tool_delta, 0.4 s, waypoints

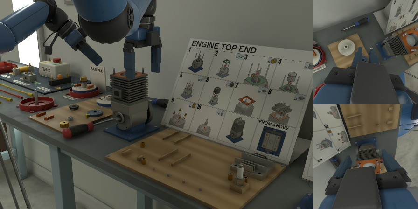R -38 223 975, 0 100 0, -67 0 -74, 93. L -199 226 1155, 65 74 15, 23 0 -97, 24. Base. Camera 415, 0 31 95, 100 0 0

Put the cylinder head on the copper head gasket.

R656493551500500499500 L500500500 B500500500
